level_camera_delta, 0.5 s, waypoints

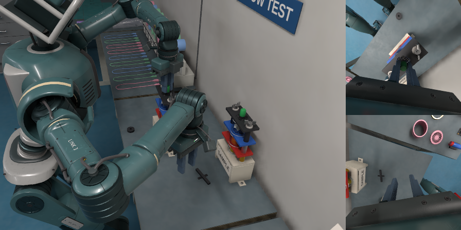R 55 594 593, 0 100 0, -70 0 -71, 32. L -6 539 921, 0 100 0, 70 0 71, 16. Base. Camera 790, 2 58 81, 100 -3 0

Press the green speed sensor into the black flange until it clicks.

R500501500500500501500 L500498500500499500512 B500500500
